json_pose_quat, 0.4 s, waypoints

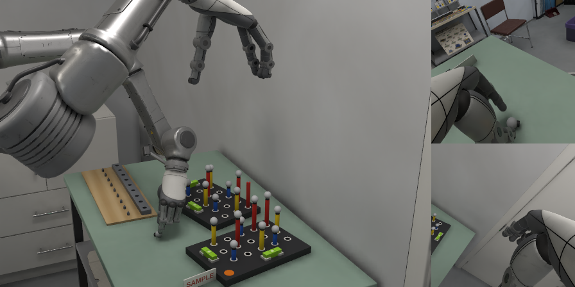R 538 -427 564, 0 0 -100, 100 0 0, 104, tips 9 -10 133, 25 112 135, 7 113 135, -11 113 131. L 553 29 41, -23 11 -97, 25 97 5, 17, tips 15 -27 134, 16 -74 135, 7 -47 80, -11 -43 72. Base. Camera 148 -1282 792, 37 86 -36, 92 -40 0
{"right": {"position": [0.538, -0.427, 0.564], "rotation": [0.001, -0.707, -0.707, 0.001], "gripper": 0.104, "thumb": [0.009, -0.010, 0.133], "index": [0.025, 0.112, 0.135], "middle": [0.007, 0.113, 0.135], "ring": [-0.011, 0.113, 0.131]}, "left": {"position": [0.553, 0.029, 0.041], "rotation": [0.123, -0.121, -0.984, -0.043], "gripper": 0.017, "thumb": [0.015, -0.027, 0.134], "index": [0.016, -0.074, 0.135], "middle": [0.007, -0.047, 0.080], "ring": [-0.011, -0.043, 0.072]}, "base": [0.000, 0.000, 0.000]}

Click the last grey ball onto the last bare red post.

{"left": {"position": [0.552, 0.029, 0.036], "rotation": [0.173, -0.261, -0.948, -0.060], "thumb": [0.014, -0.027, 0.134], "index": [0.016, -0.074, 0.136], "middle": [0.006, -0.047, 0.080], "ring": [-0.011, -0.044, 0.071]}}
